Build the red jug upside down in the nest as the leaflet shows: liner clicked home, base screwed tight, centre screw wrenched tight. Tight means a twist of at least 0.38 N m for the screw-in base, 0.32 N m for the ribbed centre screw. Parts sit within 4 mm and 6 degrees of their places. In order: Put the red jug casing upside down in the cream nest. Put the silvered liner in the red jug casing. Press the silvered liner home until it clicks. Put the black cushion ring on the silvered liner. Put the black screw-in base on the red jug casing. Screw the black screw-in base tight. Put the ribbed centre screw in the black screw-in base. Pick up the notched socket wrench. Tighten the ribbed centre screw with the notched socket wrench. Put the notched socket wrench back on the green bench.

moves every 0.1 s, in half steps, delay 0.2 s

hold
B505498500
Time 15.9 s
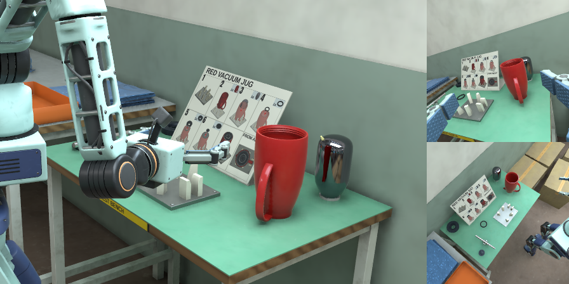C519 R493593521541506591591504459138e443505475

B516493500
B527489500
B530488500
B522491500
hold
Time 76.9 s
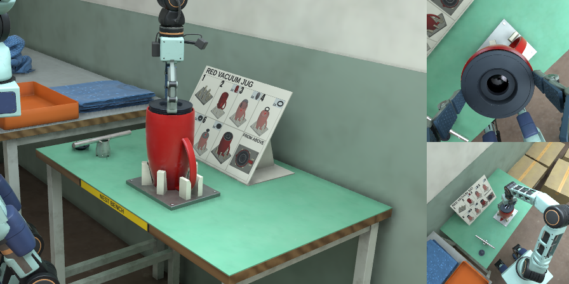C519 R475608640500600500512500401118e406491613

R500502500500582502500
R500502500500602502500
R500502500500612500500
R500502500500612500500
R500502498500610500500
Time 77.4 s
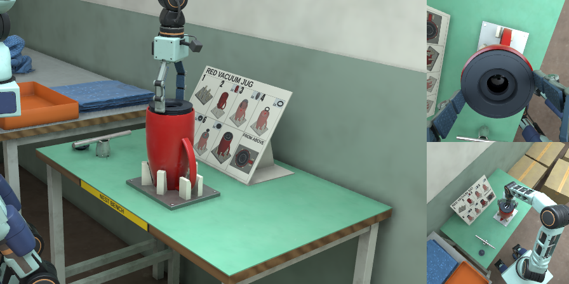C519 R475608640500600500455500411118e405489618

R500502498500612500500
R500502498500612500500
R500502500500612500500
R500502500500610500500
R500502500500612500500
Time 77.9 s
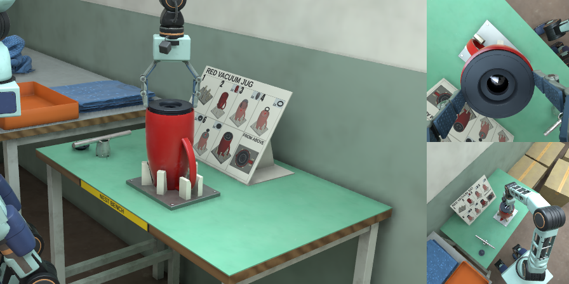C519 R475608639500600500400500498118e405487627

R500502500500612500500
R500502500500612500500
R500502500500612500500
R500502498500610500500
R500502498500612500500
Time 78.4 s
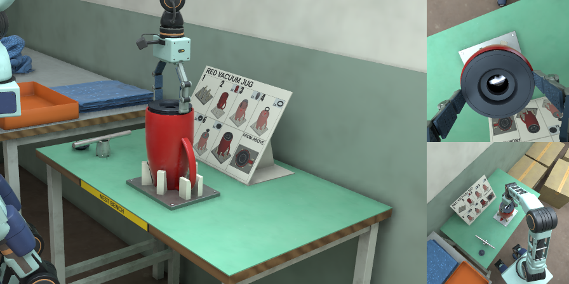C519 R475608640500600501451499587118e405486635

R500502500498612500500
R500502500498612500500
R500500500500610500500
R500500498500612500500
R500500500500610500500e501504524
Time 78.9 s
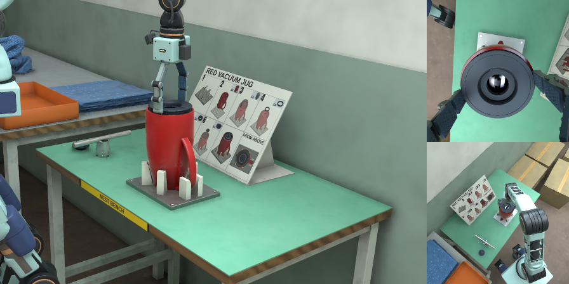C519 R475609640500600501553500585118e405486643

R500500500498612500500
R500500500500610500500
R500500500500612500500
R500500500500612500500
R500500500500612498500
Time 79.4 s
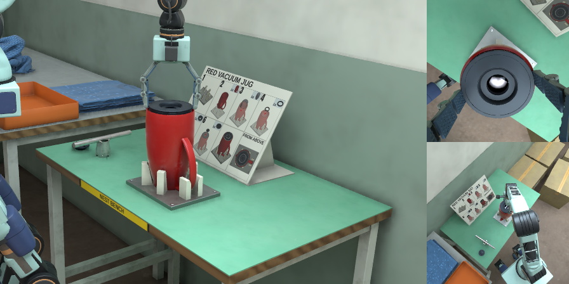C519 R475609639500600500600500493118e405488651

R500500500500610498500
R500500498500612500500
R500500498500608500500
R500500500498594500500
R500500500498576500500
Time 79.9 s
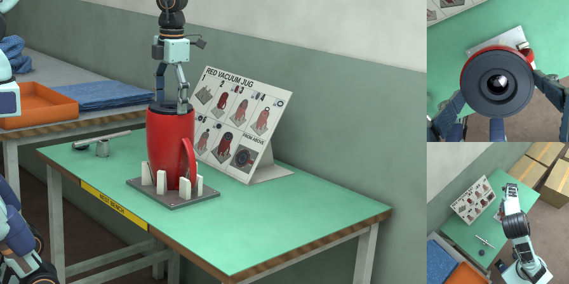C519 R475609640500600501542501409118e405490660

R500500498498556500500
R500498498498536500514
R500498498498518500500
R500498500
hold
